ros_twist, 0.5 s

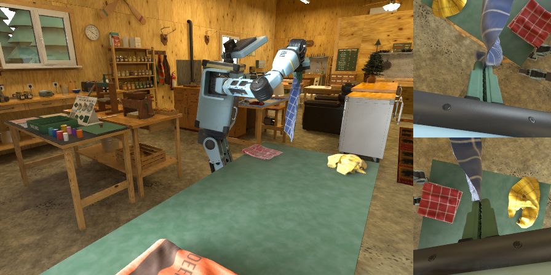R 476 -208 1273, 17 42 -89, 98 1 19, 2. L 474 107 1274, 17 -43 -89, -98 0 -19, 2. Base. Camera 348 -1737 1374, -26 92 -29, 96 27 -2

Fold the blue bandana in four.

right_twist: {linear: {x: 0.006, y: 0.001, z: -0.005}, angular: {x: 0.00, y: 0.04, z: 0.00}}
right_gripper: {position: 0.005}
left_twist: {linear: {x: 0.007, y: 0.000, z: -0.004}, angular: {x: 0.01, y: 0.03, z: 0.00}}
left_gripper: {position: 0.001}
cmd_vel: {linear: {x: 0.000, y: 0.000}, angular: {z: 0.000}}
